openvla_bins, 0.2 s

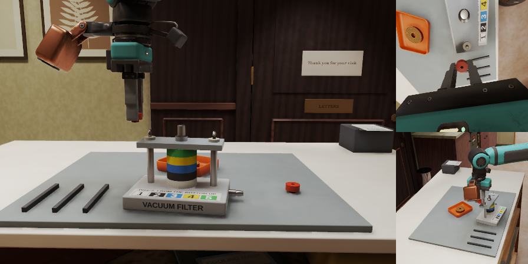R -116 -35 595, -1 98 18, -6 17 -98, 25. Base. Camera 231, 0 -99 -17

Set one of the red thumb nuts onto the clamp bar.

139 131 121 127 116 126 0 128 128 128
